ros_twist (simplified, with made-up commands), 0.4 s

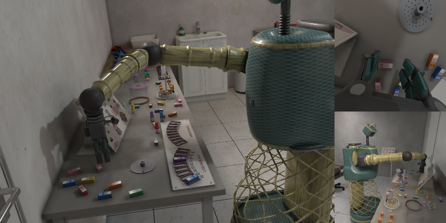R 864 80 868, -1 1 -100, 1 100 1, 61. Base. Camera 790 1151 1449, -17 -91 -38, -97 22 -9

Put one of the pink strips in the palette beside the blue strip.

twist: {linear: {x: 0.093, y: -0.015, z: -0.030}, angular: {x: -0.01, y: -0.01, z: 0.57}}
gripper: {position: 0.061}
cmd_vel: {linear: {x: 0.000, y: 0.000}, angular: {z: -0.002}}
